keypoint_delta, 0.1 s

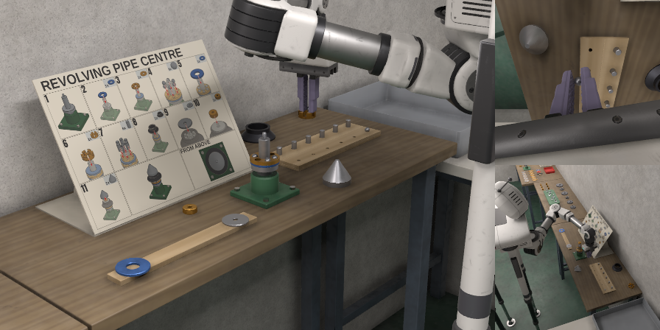R 118 519 1642, 0 100 1, -86 0 50, 11. Base. Camera 1524, -1 37 93, 100 2 0

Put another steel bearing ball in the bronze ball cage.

R466491455493500498503500496 B500500500
